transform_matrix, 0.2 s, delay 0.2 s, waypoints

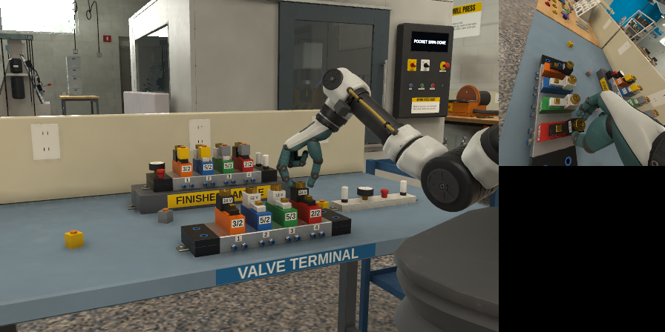R 601 -278 113, 0 -1 -100, 80 60 -1, 29, tips 15 25 124, 24 69 126, 6 68 125, -10 40 66, -22 39 59. Base. Camera -49 490 323, 72 -67 -17, -68 -73 0
matrix: -0.595 0.804 0.001 0.601 0.804 0.595 -0.011 -0.278 -0.009 -0.005 -1.000 0.113; gripper: 0.029; thumb: 0.015 0.025 0.124; index: 0.024 0.069 0.126; middle: 0.006 0.068 0.125; ring: -0.010 0.040 0.066; little: -0.022 0.039 0.059
base: 0.000 0.000 0.000

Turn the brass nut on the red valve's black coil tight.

matrix: -0.978 0.211 0.000 0.602 0.211 0.978 -0.006 -0.279 -0.002 -0.006 -1.000 0.114; thumb: 0.016 0.025 0.124; ring: -0.010 0.041 0.065; little: -0.022 0.040 0.058
